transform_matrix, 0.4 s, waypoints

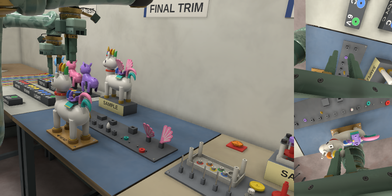R 384 11 276, 0 -1 -100, -6 -100 1, 12. L 482 288 181, 0 0 -100, 100 -7 0, 25. Base. Camera -50 -652 355, 77 59 -25, 62 -78 8
right matrix: 0.998 -0.064 0.004 0.384 -0.064 -0.998 -0.007 0.011 0.004 0.006 -1.000 0.276; gripper: 0.012
left matrix: 0.067 0.998 0.000 0.482 0.998 -0.067 -0.002 0.288 -0.002 0.000 -1.000 0.181; gripper: 0.025
base: 0.000 0.000 0.000

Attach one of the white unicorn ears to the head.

right matrix: 0.999 -0.054 -0.005 0.352 -0.054 -0.998 -0.012 0.048 -0.004 0.012 -1.000 0.261; gripper: 0.000
left matrix: 0.067 0.998 0.000 0.482 0.998 -0.067 -0.002 0.289 -0.002 0.000 -1.000 0.181
